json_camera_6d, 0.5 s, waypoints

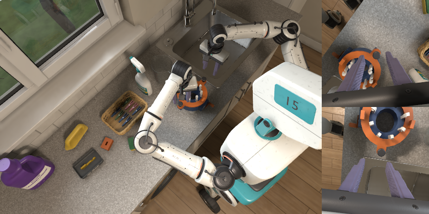R 249 -190 1180, 7 41 91, -75 -57 32, 50. L 98 -34 1120, 7 41 91, -99 14 2, 50. Base. Camera 1211, -8 -42 -91
{"right": {"position": [0.249, -0.190, 1.180], "rotation": [-0.653, 0.708, -0.270, -0.754, -0.573, 0.321], "gripper": 0.050}, "left": {"position": [0.098, -0.034, 1.120], "rotation": [0.122, 0.899, -0.420, -0.990, 0.142, 0.016], "gripper": 0.050}, "base": [0.000, 0.000, 0.000]}

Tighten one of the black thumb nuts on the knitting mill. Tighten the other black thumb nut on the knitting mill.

{"right": {"position": [0.300, -0.203, 1.144], "rotation": [-0.362, 0.858, -0.364, -0.929, -0.302, 0.213], "gripper": 0.050}, "left": {"position": [0.103, 0.001, 1.067], "rotation": [0.447, 0.798, -0.404, -0.891, 0.437, -0.122], "gripper": 0.050}, "base": [0.000, 0.000, 0.000]}
